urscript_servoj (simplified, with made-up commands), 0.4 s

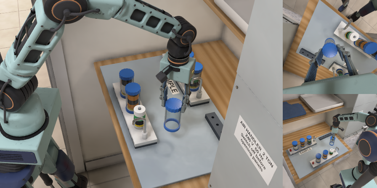R joints 14 29 37 102 -21 55 -37, 499 119 198, 1 0 -100, -93 36 -1, 56. Torso joints 423. Base. Camera 430 -692 989, -4 73 -68, 100 6 1
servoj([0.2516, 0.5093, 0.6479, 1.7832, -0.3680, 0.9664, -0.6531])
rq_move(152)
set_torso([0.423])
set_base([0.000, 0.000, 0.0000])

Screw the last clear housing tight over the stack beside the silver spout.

servoj([0.4305, 0.3999, 0.9034, 1.8861, -0.3667, 1.0271, -1.3894])
rq_move(159)
set_base([0.000, 0.000, 0.0002])
